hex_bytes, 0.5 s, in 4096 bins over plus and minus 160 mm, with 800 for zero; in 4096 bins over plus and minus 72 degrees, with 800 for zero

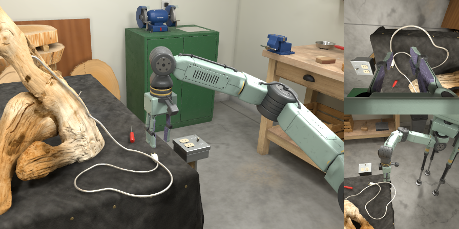R -27 490 981, -2 100 6, -86 1 -50, 42. Camera 1447, 1 39 92, 100 -3 0

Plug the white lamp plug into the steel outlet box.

3B15E1AFA7FA7F48DFA61
